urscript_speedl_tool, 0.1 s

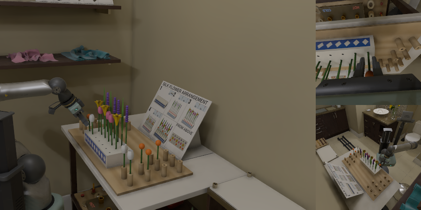R -320 551 1381, 46 85 27, -51 0 86, 18. Camera 670, 1 31 95, 100 -4 0

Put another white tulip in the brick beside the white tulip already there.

speedl(in_tool([0.020, -0.063, -0.045, 0.00, 0.00, 0.00]), a=5)
rq_move(212)
